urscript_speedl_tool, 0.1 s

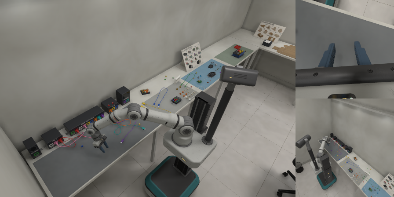R -269 1339 879, 39 91 -16, -38 0 -92, 40. Base. Camera 1419, 4 66 75, 100 -6 0

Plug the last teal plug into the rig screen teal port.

speedl(in_tool([0.000, 0.000, 0.000, 0.00, 0.00, 0.00]), a=5)
rq_move(163)
set_base([-0.277, -0.003, 0.03])
